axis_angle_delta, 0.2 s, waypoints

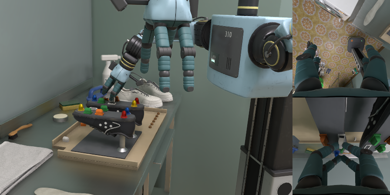R 449 -264 1091, 45 -23 -86, 45 89 0, 4, tips 19 -11 130, 19 10 130, -19 5 128, -19 -5 128. L 430 388 1312, 0 0 -100, 0 -100 0, 112, tips 19 66 131, 19 -66 131, -19 -66 131, -19 66 131. Base. Camera 574 853 1413, -23 -93 -28, -97 23 3

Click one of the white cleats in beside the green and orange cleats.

right position: 0.0 0.1 0.3; gripper: 0.0; thumb: 0.0 1.4 -0.7; index: 0.0 -2.5 -1.4; middle: 0.0 -1.8 -1.1; ring: 0.0 1.8 -1.0
left position: 0.0 0.0 0.0
base: 0.0 0.0 0.0
